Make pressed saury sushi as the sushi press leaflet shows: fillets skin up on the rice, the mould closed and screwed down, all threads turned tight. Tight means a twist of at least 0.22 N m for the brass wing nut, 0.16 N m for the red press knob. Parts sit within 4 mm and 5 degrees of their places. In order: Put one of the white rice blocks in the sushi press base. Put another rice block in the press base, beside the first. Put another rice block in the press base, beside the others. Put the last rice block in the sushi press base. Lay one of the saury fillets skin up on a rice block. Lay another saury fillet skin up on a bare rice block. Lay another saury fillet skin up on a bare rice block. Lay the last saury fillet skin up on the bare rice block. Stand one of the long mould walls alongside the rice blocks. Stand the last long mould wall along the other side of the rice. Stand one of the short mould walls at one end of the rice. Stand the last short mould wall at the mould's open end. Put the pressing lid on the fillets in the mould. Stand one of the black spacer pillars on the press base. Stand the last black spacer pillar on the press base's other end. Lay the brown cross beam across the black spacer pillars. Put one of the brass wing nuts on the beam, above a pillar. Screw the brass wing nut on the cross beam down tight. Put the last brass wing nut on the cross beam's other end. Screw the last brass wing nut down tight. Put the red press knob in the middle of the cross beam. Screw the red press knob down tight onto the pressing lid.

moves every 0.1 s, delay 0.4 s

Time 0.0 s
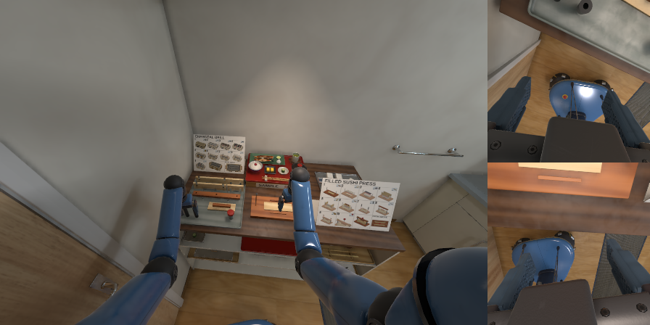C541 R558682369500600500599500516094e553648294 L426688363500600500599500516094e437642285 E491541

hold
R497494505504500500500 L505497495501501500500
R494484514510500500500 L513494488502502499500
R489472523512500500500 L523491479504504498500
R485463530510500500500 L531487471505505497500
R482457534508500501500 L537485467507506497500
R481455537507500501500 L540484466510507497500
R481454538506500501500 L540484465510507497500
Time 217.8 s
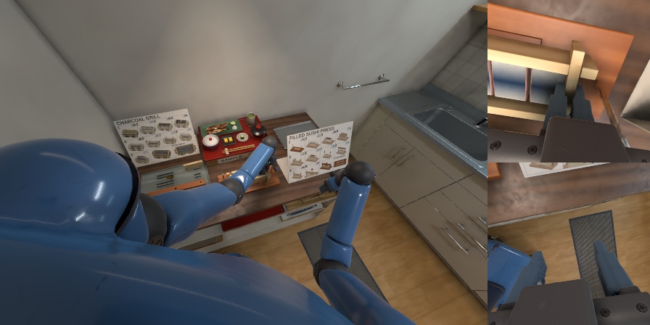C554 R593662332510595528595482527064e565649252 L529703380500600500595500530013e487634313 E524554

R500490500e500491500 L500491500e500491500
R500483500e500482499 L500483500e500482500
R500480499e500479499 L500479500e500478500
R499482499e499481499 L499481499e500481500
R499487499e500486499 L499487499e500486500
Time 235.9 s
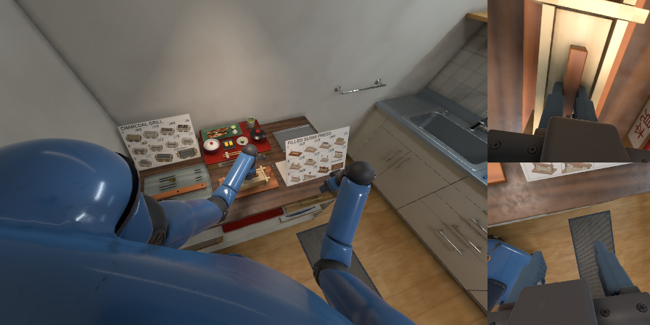C554 R593662332510595528595482527064e565649252 L506709372500600500470500596017e472646300 E524554

hold
hold
hold
L499487499
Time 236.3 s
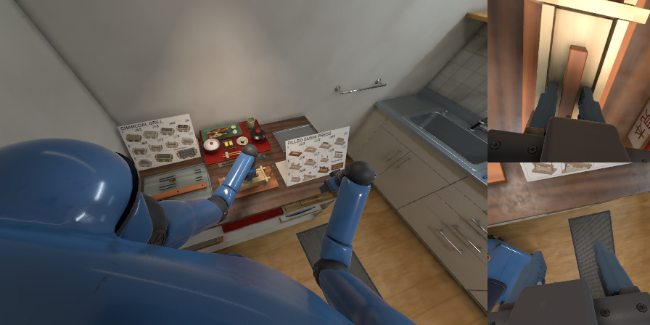C554 R593662332510595528595482527064e565649252 L506709372500600500470500596030e472646300 E524554

L495475495500500500508
L483476483
L471484469499499501500
L462492460
L458498457499498502500
L456501457499498502500
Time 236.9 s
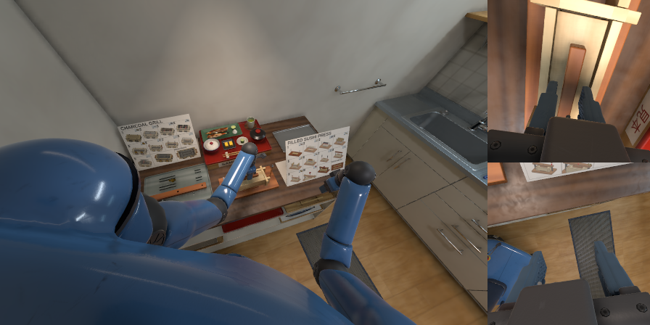C554 R593662332510595528595482527064e565649252 L505704372500600500470500596030e472647299 E524554

L455502459499498502500
R500500500 L452502462499498502500
L450501465499498502500
L448501469499498502500
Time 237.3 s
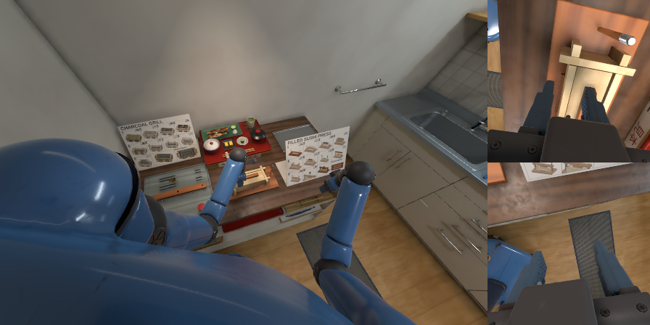C554 R593662332510595528595482527064e565649252 L490699356499600499469500595038e463653283 E524554

L446502473499499502500
L443502480499499502500
L441502487499498503500
L439501489499498503500
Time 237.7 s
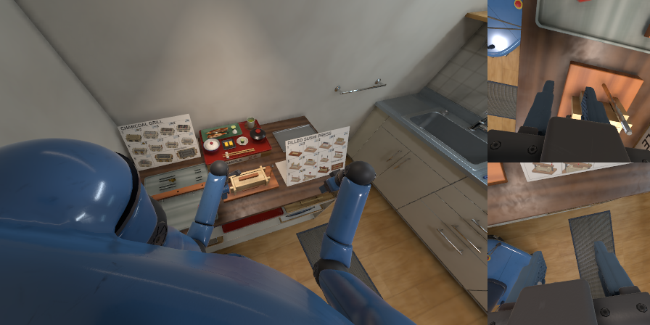C554 R593662332510595528595482527064e565649252 L470700339497600498466500594038e455655263 E524554

L438502487499498502500
L437502484499498502500
L437501482499499503500
L439501478499499503500
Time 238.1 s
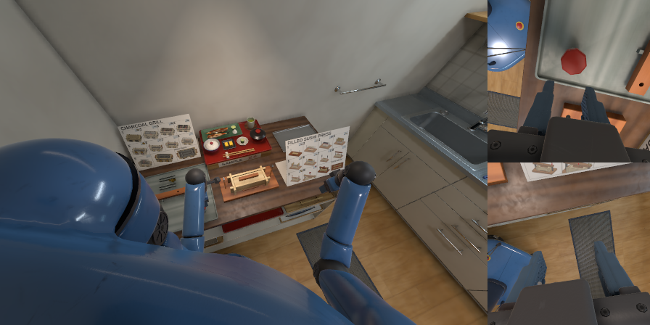C554 R593662332510595528595482527064e565649252 L445700330495600498464500593038e456655254 E524554

L443501475499498503500
L449501474
L456502475499499502500
L467506482499499502500
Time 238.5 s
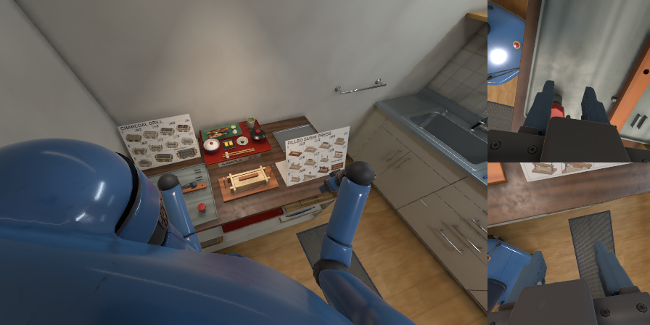C554 R593662332510595528595482527064e565649252 L418701323493600496461501592038e459655256 E524554

L479511490
L489508496
hold
hold
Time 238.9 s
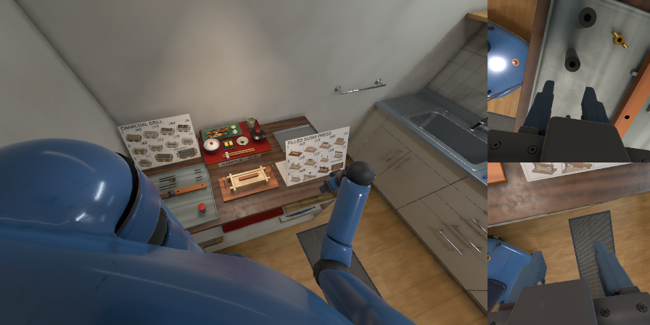C554 R593662332510595528595482527064e565649252 L396701312491599495459500591038e459655261 E524554

hold
L500511501500499501500
L499523502
L499526501
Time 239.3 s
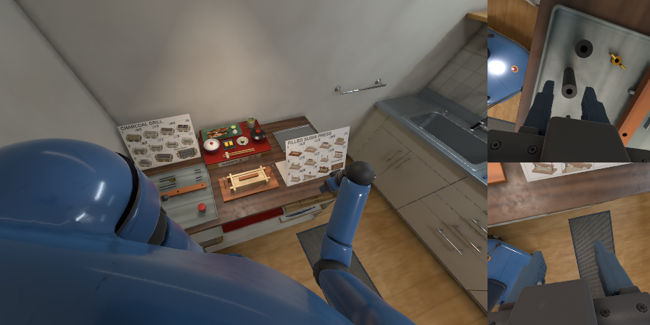C554 R593662332510595528595482527064e565649252 L390704309490599495459501591038e457655262 E524554

L499522500
L500513500
L500504500
hold
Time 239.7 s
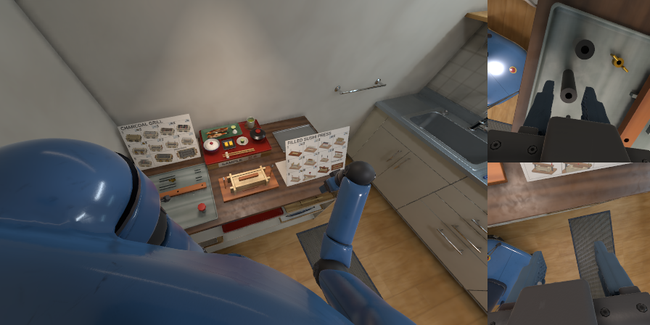C554 R593662332510595528595482527064e565649252 L390710310489599494458500591038e457655262 E524554

L500499500500500500462
hold
L500500500
hold
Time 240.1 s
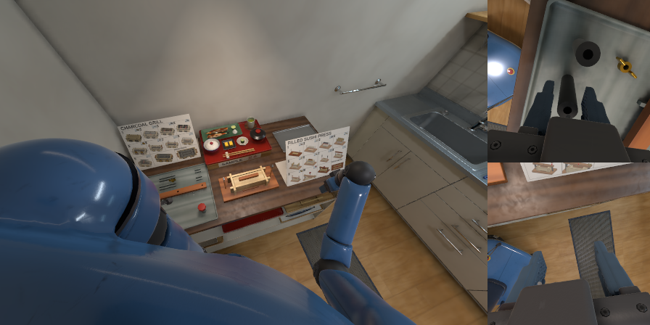C554 R593662332510595528595482527064e565649252 L390716310489599494458500591038e458655262 E524554

hold
hold
hold
hold
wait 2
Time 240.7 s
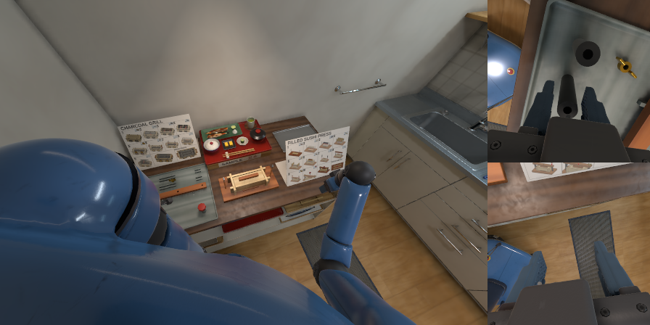C554 R593662332510595528595482527064e565649252 L390716310489599494458500591038e458655262 E524554

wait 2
L500486500
L500471500
L502456501
L505447503500502500500
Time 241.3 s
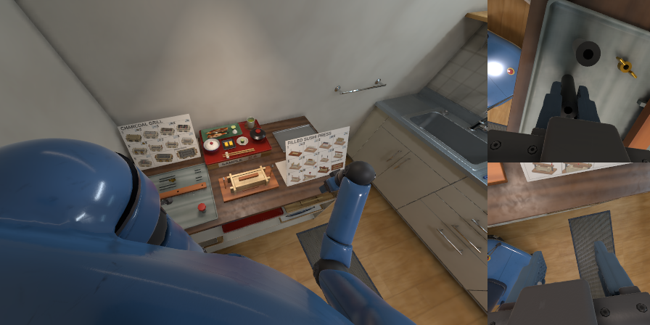C554 R593662332510595528595482527064e565649252 L390716310489599494458500591020e458655262 E524554

L518449509501509501500
L534458517501515501500
L547474523500521501500
L554488527500524500500
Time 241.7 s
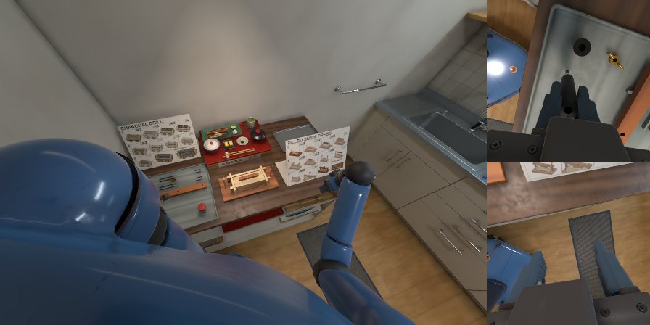C554 R593662332510595528595482527064e565649252 L390701310489599495459500591020e457655262 E524554

L557494528501525500500
L557495529502526500500
L557496529502526500500
L557496529502526500500
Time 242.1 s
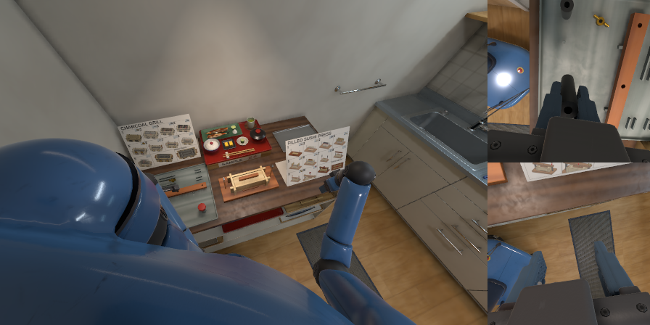C554 R593662332510595528595482527064e565649252 L406686319485599499483499599020e459655259 E524554

L558496530502526499500
L558496530502526499500
L558496529502526500500
L559495529502526500500
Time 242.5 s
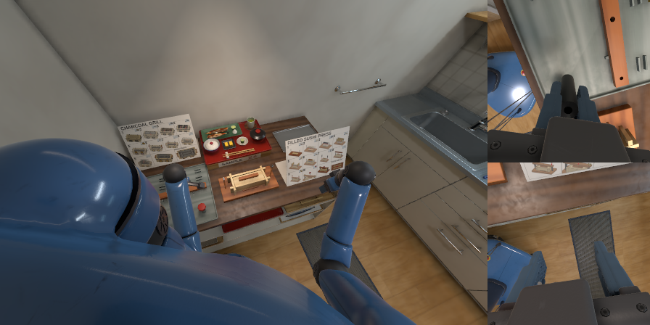C554 R593662332510595528595482527064e565649252 L431683331485599507521497598020e458655255 E524554

L559495529501526499500
L558495529500526499500
L558496529500526500500
L559496528499526501500
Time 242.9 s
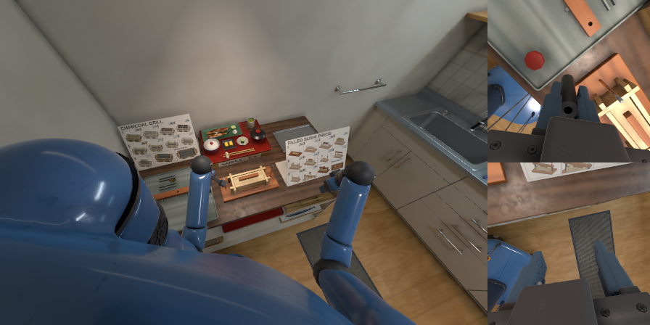C554 R593662332510595528595482527064e565649252 L456681344488598515557495582020e455655261 E524554

L559495527497526501500
L559495527496526501500
L558495527496526502500
L558495527496526502500
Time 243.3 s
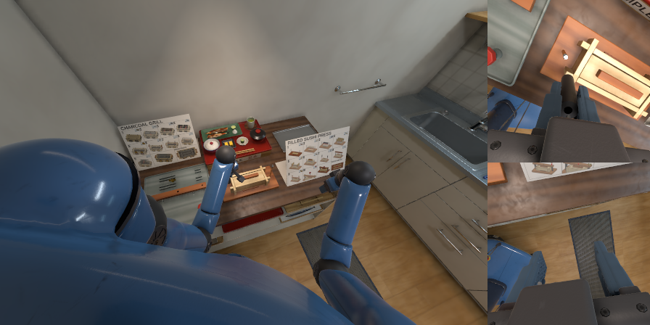C554 R593662332510595528595482527064e565649252 L482679357494598518584495554020e459654276 E524554

L559495528498526501500
L558495528500526500500
L556495526500525499500
L552496524500524499500
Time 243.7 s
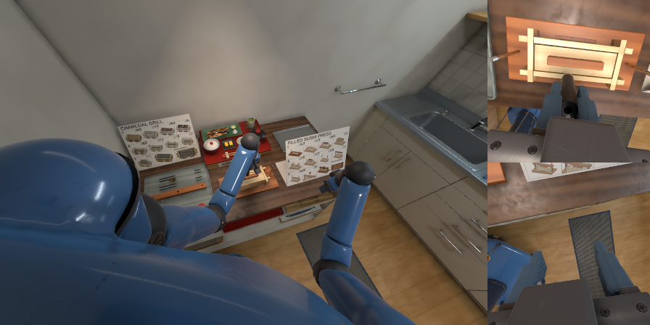C554 R593662332510595528595482527064e565649252 L507677369497599513598501518020e471649293 E524554

L539502518500518499500
L525507511500511499500
L511506505
L503502501
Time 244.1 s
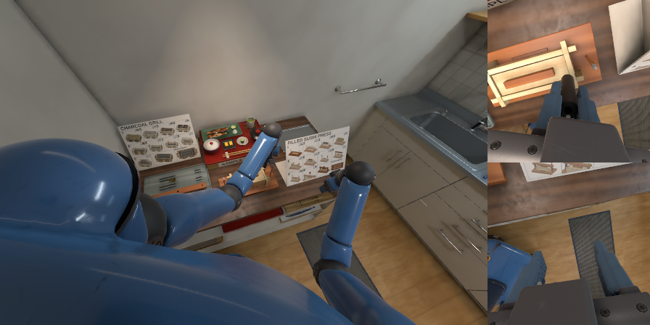C554 R593662332510595528595482527064e565649252 L532675381501599512598501480020e485638308 E524554

hold
hold
L500500499500501500500
L500500498
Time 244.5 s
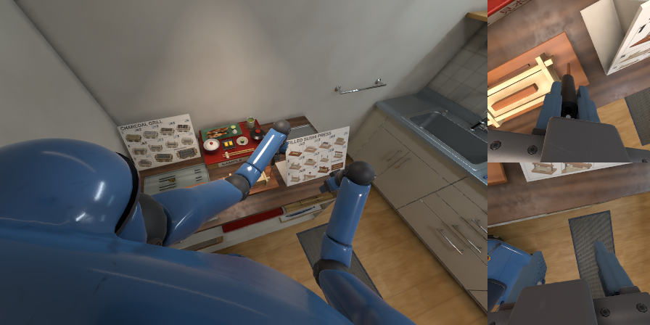C554 R593662332510595528595482527064e565649252 L541677385503599511594501466020e492630314 E524554

L501500496501501500500
hold
L500500499
L499502500
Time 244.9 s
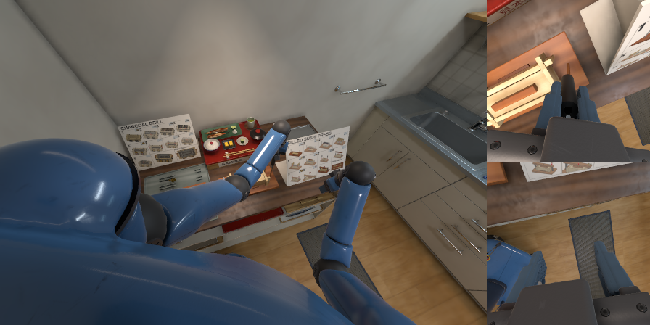C554 R593662332510595528595482527064e565649252 L541677385504599511594500465020e492630314 E524554

L499504500
L500505500
L500505500
L500505500
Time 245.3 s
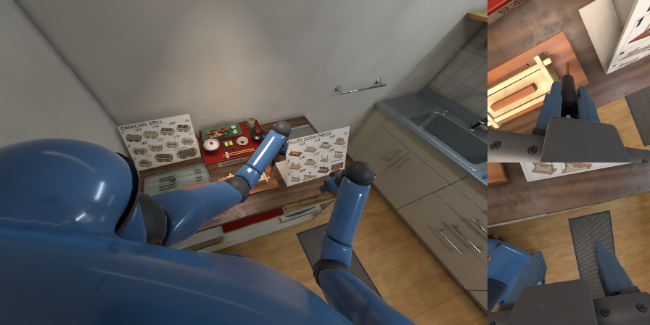C554 R593662332510595528595482527064e565649252 L541678384504599512594501465020e492631313 E524554

L500504500
L500504499
L499505499
L499505500
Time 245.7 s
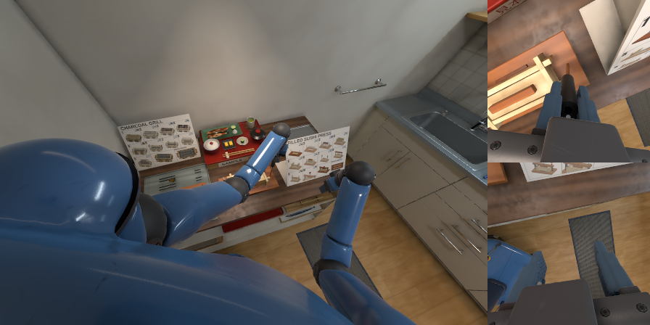C554 R593662332510595528595482527064e565649252 L541680384504599512594501465020e492632313 E524554

L500505500
L500504500
L500500500
hold
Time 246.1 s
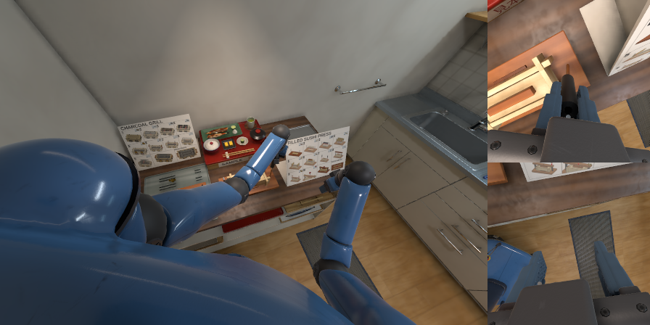C554 R593662332510595528595482527064e565649252 L541682384504599512594501465020e491632313 E524554

L500500500
hold
hold
hold
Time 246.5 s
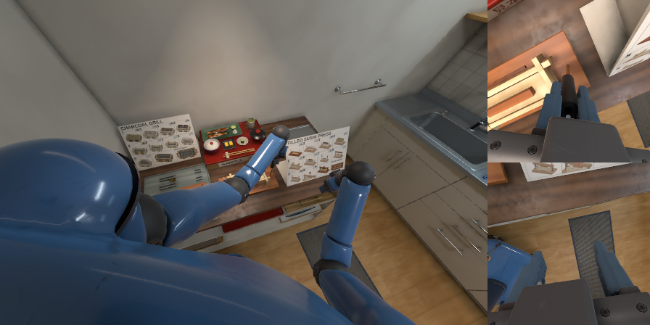C554 R593662332510595528595482527064e565649252 L541683384504599512594501465020e492632313 E524554

hold
L500498499
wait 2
L500502500
L500503500
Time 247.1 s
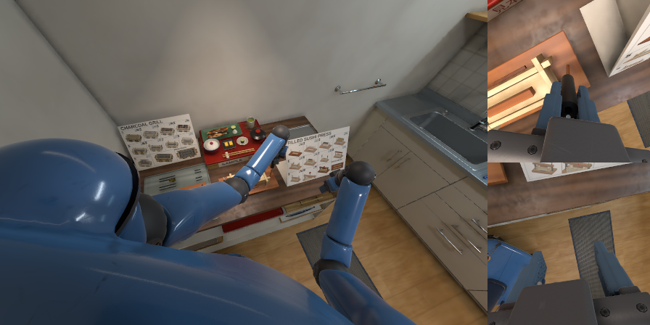C554 R593662332510595528595482527064e565649252 L541683384504599512594501465020e491632313 E524554

L499504499
hold
L500501500499500500500
hold
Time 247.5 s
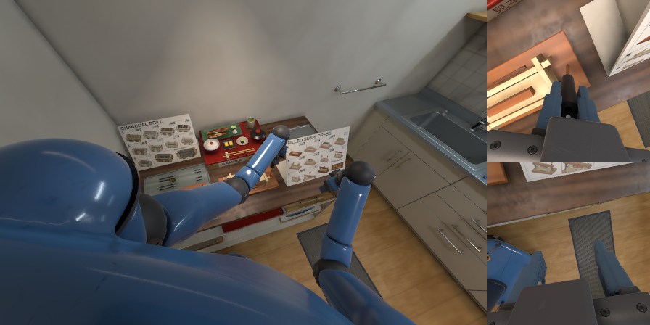C554 R593662332510595528595482527064e565649252 L541683384504599512594501465020e491632313 E524554

hold
L499510499
L500521499
L500530499
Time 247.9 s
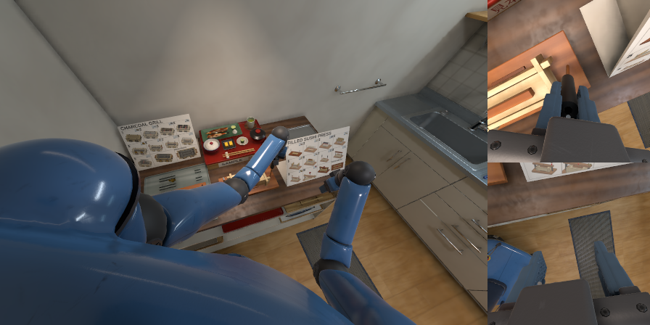C554 R593662332510595528595482527064e565649252 L541684384504599512594500465020e491632313 E524554

L500535499
L500537499
L499534499
L500527499
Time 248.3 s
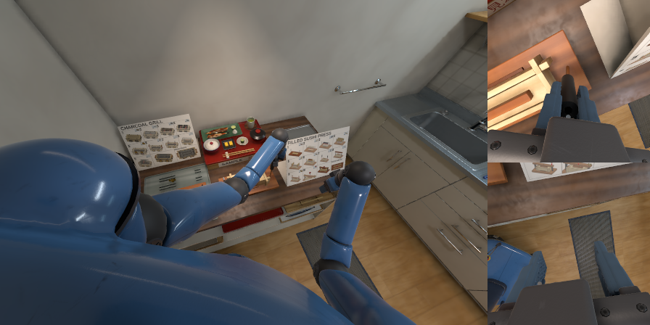C554 R593662332510595528595482527064e565649252 L541689384504599512594500465020e491632313 E524554

L500519499
L500509499
hold
hold
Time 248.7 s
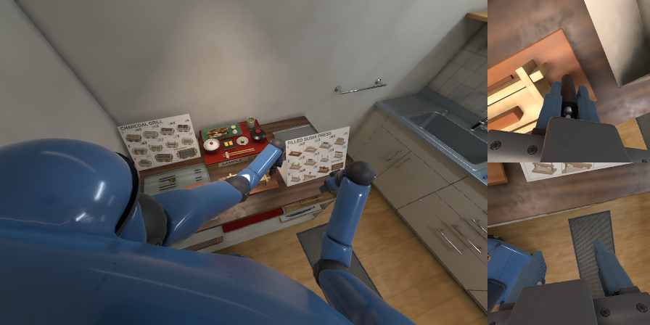C554 R593662332510595528595482527064e565649252 L541705384504599512594500465020e492631314 E524554

L500500499500500500513
hold
hold
hold
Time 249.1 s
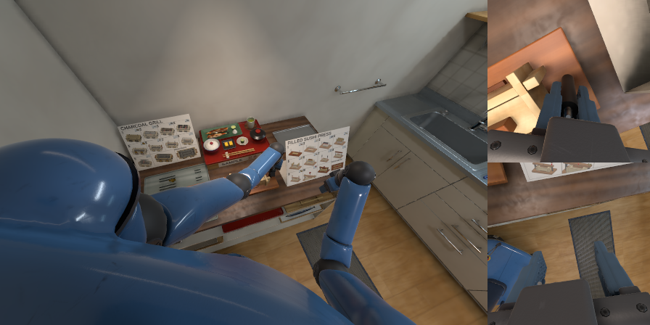C554 R593662332510595528595482527064e565649252 L541710384504599512594500465020e493629315 E524554

hold
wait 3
L500486500
L499470500
L498457499
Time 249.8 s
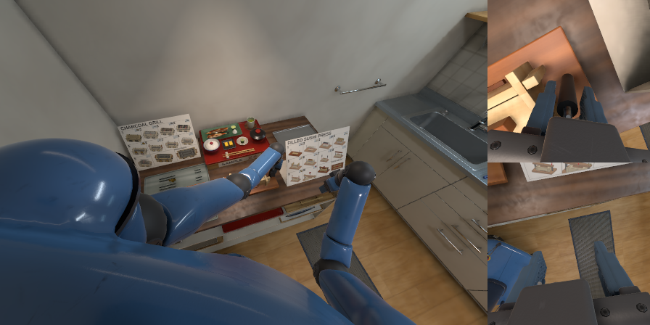C554 R593662332510595528595482527064e565649252 L541710384504599512594500465033e493629315 E524554

L494449497500498500504
L479453490501493500500
L462465483501487501500
L450484478501483502500
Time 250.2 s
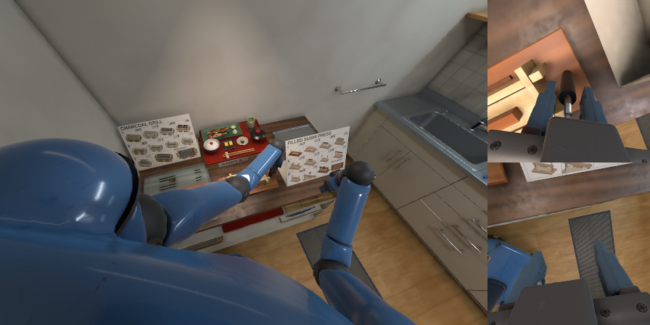C554 R593662332510595528595482527064e565649252 L541701384504599512594500465033e492631313 E524554

L444500475502481502500
L441508474502481502500
L441508474501481502500
L441508473501480502500
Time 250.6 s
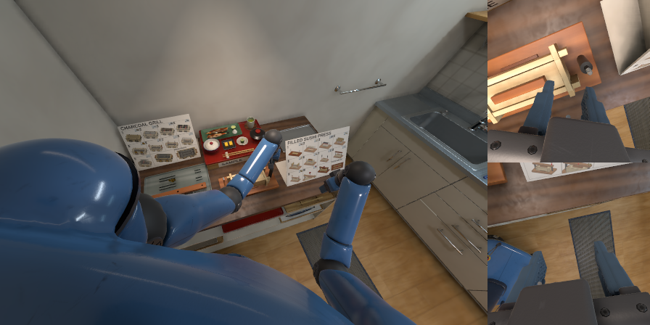C554 R593662332510595528595482527064e565649252 L529683379502599514598501478037e485639307 E524554

L442509473502480502500
L442509473502480502500
L441508474502480502500
L441508474502481502500
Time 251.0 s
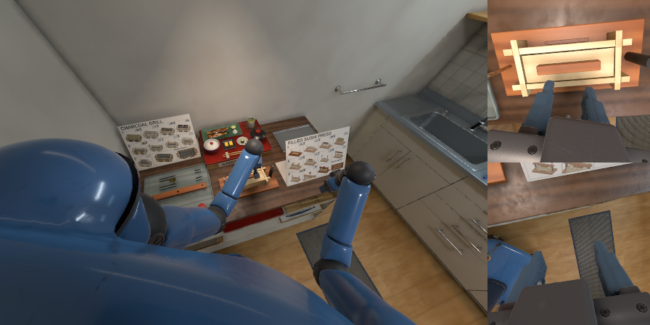C554 R593662332510595528595482527064e565649252 L504686367496599517600503507037e472649292 E524554

L442508473502481503500
L442508473501480503500
L442508474502480502500
L441508479502481502500
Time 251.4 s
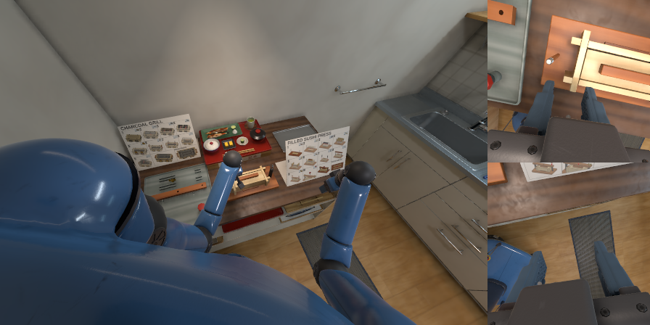C554 R593662332510595528595482527064e565649252 L479689356489598517593505536037e460654276 E524554

L440508485502481502500
L437508488502480502500
L434509488502480502500
L433509483502480503500
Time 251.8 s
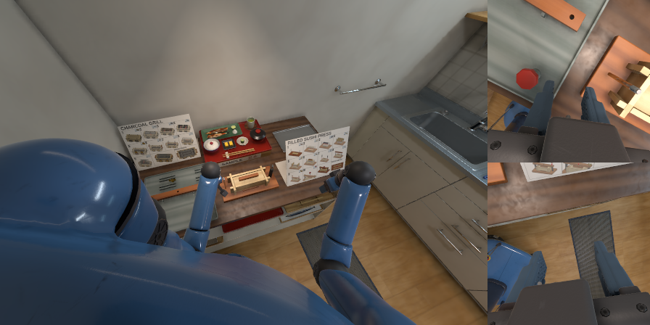C554 R593662332510595528595482527064e565649252 L453693344481597516578505562037e455655260 E524554

L434508477502481503500
L434507473502481502500
L435508471502481502500
L440508466502480503500
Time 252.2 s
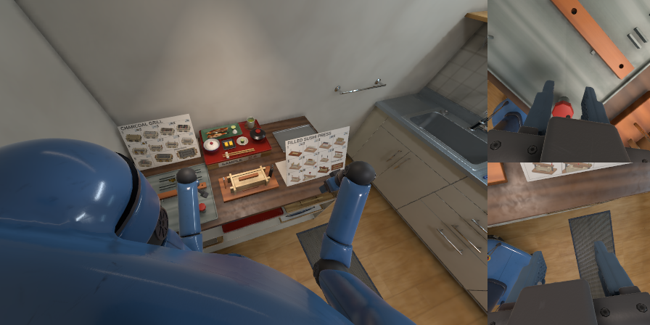C554 R593662332510595528595482527064e565649252 L425696338475596512557504582037e457655255 E524554

L446508462501480503500
L454507460501481502500
L461507462502483502500
L469505470501486502500
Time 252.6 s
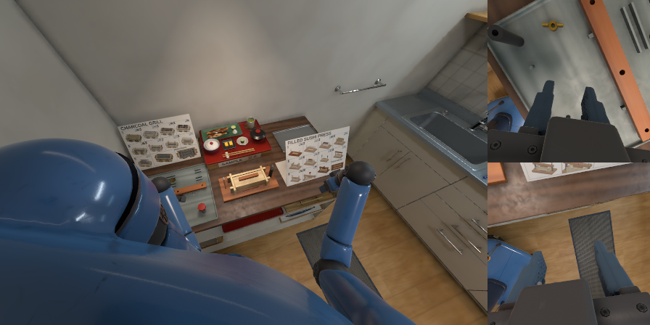C554 R593662332510595528595482527064e565649252 L397700326470595507530502595037e460655257 E524554

L478504480500490502500
L487502490500494501500
hold
hold
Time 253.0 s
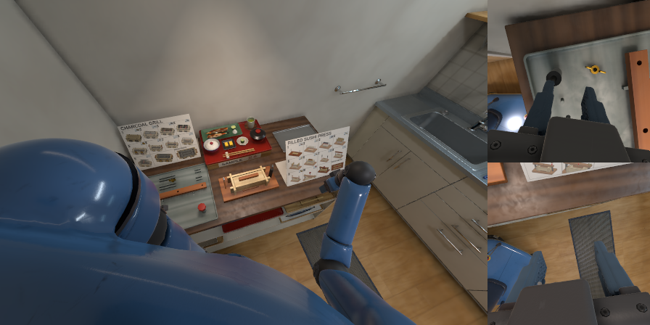C554 R593662332510595528595482527064e565649252 L378703309467594501504500600037e460655259 E524554

hold
L500508500
L500516500
L500519500
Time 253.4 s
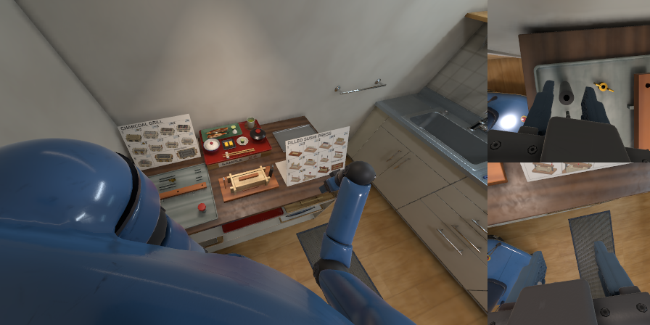C554 R593662332510595528595482527064e565649252 L374703306466594499496500600037e459655261 E524554

L500520500500501501500
L500518500
L501514500
L500507500
